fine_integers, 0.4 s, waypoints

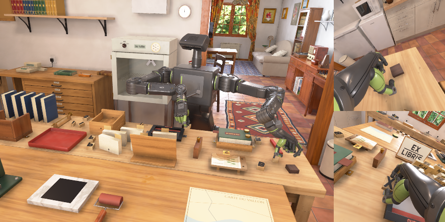R 394 93 66, 5 31 -95, 98 16 10, 24, tips 17 20 107, 17 73 108, 6 45 63, -10 42 56, -22 42 51. L 476 613 55, 24 15 -96, 41 -91 -4, 30, tips 16 -15 107, 16 -78 108, 6 -43 74, -10 -40 66, -22 -39 60. Base. Camera 1603 494 643, -86 -38 -36, -41 91 3
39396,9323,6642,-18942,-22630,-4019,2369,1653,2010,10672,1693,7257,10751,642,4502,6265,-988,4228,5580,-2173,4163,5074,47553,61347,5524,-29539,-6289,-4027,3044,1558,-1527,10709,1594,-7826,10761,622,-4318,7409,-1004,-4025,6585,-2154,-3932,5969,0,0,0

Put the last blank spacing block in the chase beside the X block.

41964,1104,5229,-18340,-22850,-3336,825,1622,2538,10460,1756,6680,10532,644,4505,6256,-1040,4182,5637,-2100,4083,5138,47541,61283,5501,-29534,-6287,-4005,3062,1550,-1522,10694,1547,-7819,10760,623,-4318,7419,-1007,-4029,6600,-2131,-3932,5971,-5,-26,1
